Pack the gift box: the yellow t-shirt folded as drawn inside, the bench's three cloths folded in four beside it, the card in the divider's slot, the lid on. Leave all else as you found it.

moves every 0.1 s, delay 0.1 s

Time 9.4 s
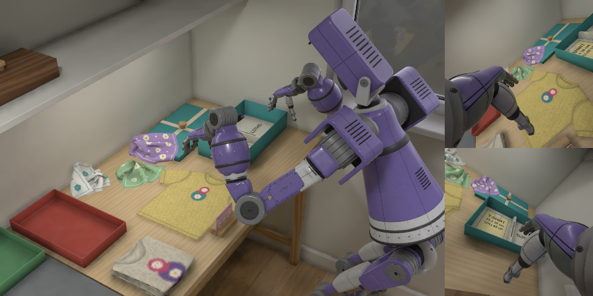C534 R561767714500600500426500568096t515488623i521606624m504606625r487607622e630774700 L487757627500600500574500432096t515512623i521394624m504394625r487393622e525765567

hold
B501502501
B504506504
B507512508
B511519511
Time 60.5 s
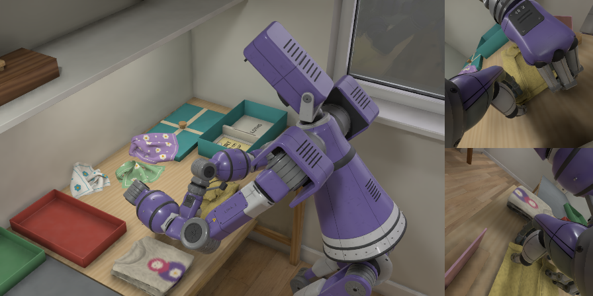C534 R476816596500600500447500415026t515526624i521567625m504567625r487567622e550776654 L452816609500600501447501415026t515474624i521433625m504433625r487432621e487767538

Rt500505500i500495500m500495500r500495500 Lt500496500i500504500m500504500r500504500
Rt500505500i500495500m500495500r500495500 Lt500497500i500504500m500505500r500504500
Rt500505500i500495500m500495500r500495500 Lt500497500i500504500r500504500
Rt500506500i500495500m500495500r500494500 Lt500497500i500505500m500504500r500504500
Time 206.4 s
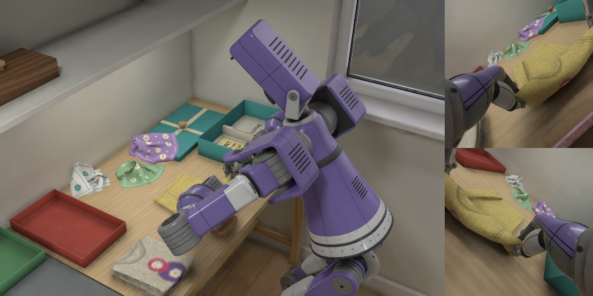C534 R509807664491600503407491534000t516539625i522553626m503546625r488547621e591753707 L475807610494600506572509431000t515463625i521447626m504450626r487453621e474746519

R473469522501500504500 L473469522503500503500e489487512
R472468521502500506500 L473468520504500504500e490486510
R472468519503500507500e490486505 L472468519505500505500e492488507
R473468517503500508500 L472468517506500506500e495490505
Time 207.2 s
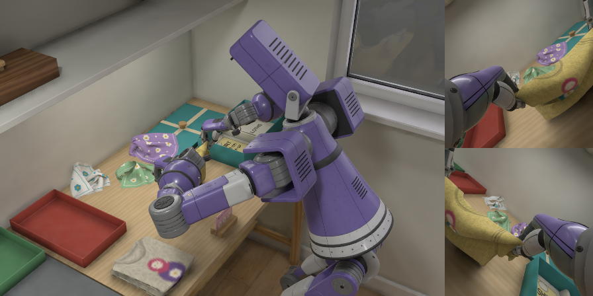C534 R486781681474596509410472533000t516539625i522553626m503546625r488547621e584742711 L452781627480596519569528433000t515463625i521447626m504450626r487453621e467737526

R475465516504500509500 L474465515506500506500
R477462515504500509500e490488502 L476463515507500506500
R478459514503500508500 L477460514507500507500e496488507
R479456513503500508500 L479455513506500507500e495484507
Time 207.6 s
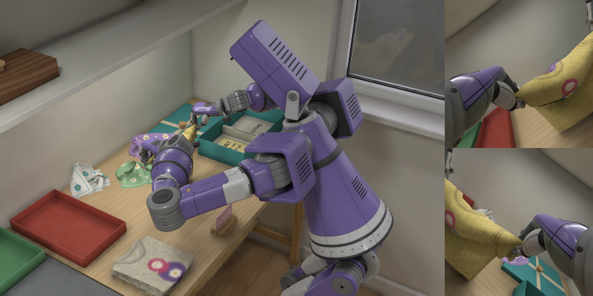C534 R475765688462592514414460531000t516539625i522553626m503546625r488547621e580738711 L441765634471592528566540436000t515463625i521447626m504450626r487453621e466733529

R480452513503500509500 L480452512506500507500e495484507
R481456513503500509500 L481456512506500506500e496488508
R479463513503500508500 L479463513506500506500e496490511
R472477518503500507500 L471477517506500505500
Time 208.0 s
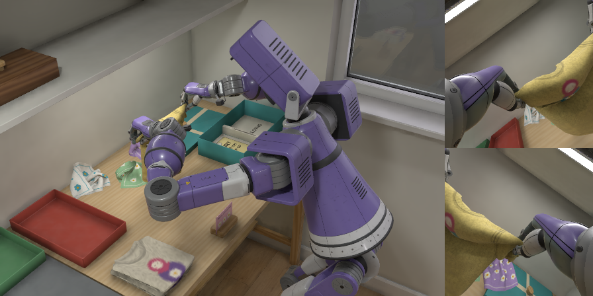C534 R466746694452586517419449530000t516539625i522553626m503546625r488547621e575732712 L432746640463586535561551440000t515463625i521447626m504450626r487453621e464727533

R466493522502500505500 L466493521504500504500
R471507519501500502500 L470508518
R481519512499500499500 L481519512499500499500
R495533503498500495500 L495533503496500496500
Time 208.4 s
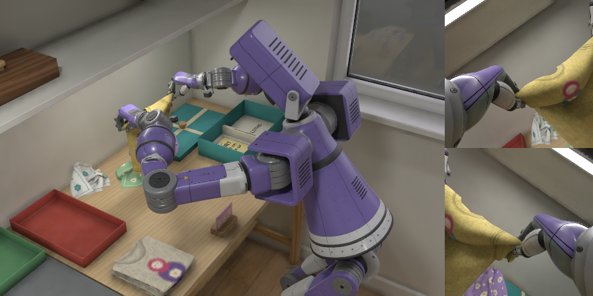C534 R453741702446582520423443528000t516539625i522553626m503546625r488547621e568732710 L419741648459582540559557443000t515463625i521447626m504450626r487453621e462727540

R506541496497500493500e503509498 L506540497495500494500e501509500
R517542489497500491500 L517542490494500494500
R524537484497500491500 L524537485493500493500
R529535481496500490500 L530535481492500493500
